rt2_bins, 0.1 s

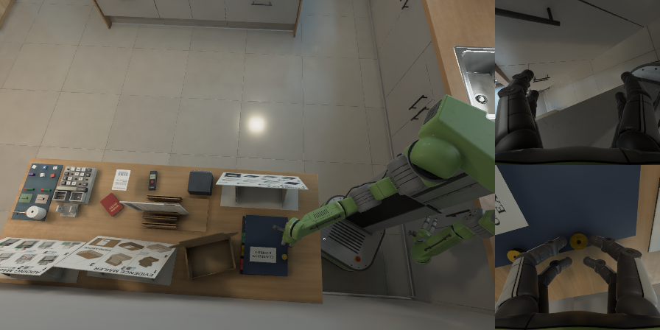R 356 -399 822, 0 0 -100, -97 -26 0, 33, tips 18 -23 146, 18 26 146, -18 17 144, -18 -17 144. L -102 225 698, -81 13 -57, 57 -2 -82, 126, tips 19 74 147, 18 -74 146, -18 -74 147, -18 74 147. Base. Camera 596 -492 2199, -31 -19 -93, -52 85 0

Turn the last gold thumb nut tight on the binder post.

0 128 128 128 128 128 128 188 128 128 128 128 128 128 128 128 128 128 128 128 128 128 128 128 128 128 0 128 128 128 128 128 128 128 128 128 128 128 128 128 128 128
